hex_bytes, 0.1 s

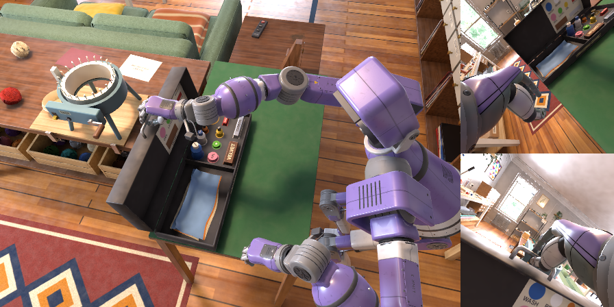R -303 818 659, -60 78 16, -76 -62 20, 4, tips 15 37 124, 22 56 126, 4 56 126, -12 57 122. L 51 913 247, -1 100 0, 90 1 -44, 28, tips 15 -26 124, 21 -69 125, 4 -68 125, -13 -69 121. Base. Camera 1096, -4 84 54, 100 4 0

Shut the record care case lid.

8057E37E280281E806FFF800800800800800800800800800800800800800800800800800800B53800800800800800800800800800800800800800800800
